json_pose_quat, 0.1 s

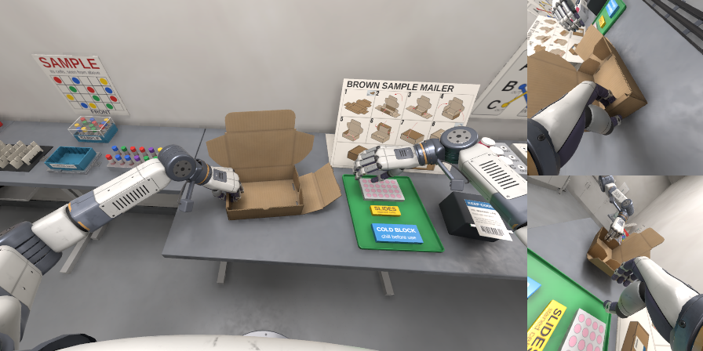R 565 -278 102, 15 36 -92, -7 93 36, 46, tips 15 16 124, 21 77 125, 4 77 125, -13 77 122, -28 80 109. L 510 138 38, 17 7 -98, -20 98 3, 4, tips 14 -39 123, 23 -57 123, 5 -58 123, -10 -43 56, -22 -42 51. Base. Head 3 50. Camera 125 5 619, 64 4 -77, 6 -100 0
{"right": {"position": [0.565, -0.278, 0.102], "rotation": [0.081, -0.022, 0.979, 0.183], "gripper": 0.046, "thumb": [0.015, 0.016, 0.124], "index": [0.021, 0.077, 0.125], "middle": [0.004, 0.077, 0.125], "ring": [-0.013, 0.077, 0.122], "little": [-0.028, 0.080, 0.109]}, "left": {"position": [0.510, 0.138, 0.038], "rotation": [0.089, -0.097, 0.991, 0.025], "gripper": 0.004, "thumb": [0.014, -0.039, 0.123], "index": [0.023, -0.057, 0.123], "middle": [0.005, -0.058, 0.123], "ring": [-0.010, -0.043, 0.056], "little": [-0.022, -0.042, 0.051]}, "base": [0.000, 0.000, 0.000], "head": [0.061, 0.878]}

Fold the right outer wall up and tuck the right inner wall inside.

{"right": {"position": [0.567, -0.282, 0.100], "rotation": [0.079, -0.021, 0.981, 0.177], "middle": [0.004, 0.078, 0.125], "ring": [-0.012, 0.078, 0.122]}, "left": {"position": [0.510, 0.138, 0.031], "rotation": [0.084, -0.096, 0.992, 0.025], "gripper": 0.000, "thumb": [0.019, -0.062, 0.112], "index": [0.022, -0.050, 0.120], "middle": [0.005, -0.048, 0.119], "ring": [-0.011, -0.042, 0.056], "little": [-0.021, -0.041, 0.052]}}
